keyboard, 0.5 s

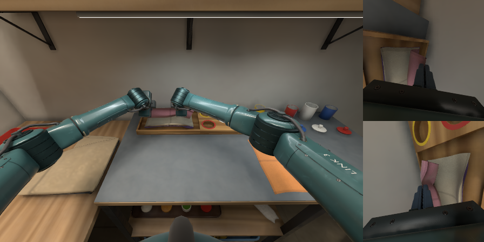R 0 386 607, 1 66 75, 1 75 -66, 2. L -160 389 607, -1 67 74, 1 -74 67, 2. Base. Head 0 38. Camera 481, 0 61 79, 100 0 0

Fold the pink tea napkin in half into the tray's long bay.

R> a3 f26 s25 k4 x1 L> a3 f25 s26 k3 x1
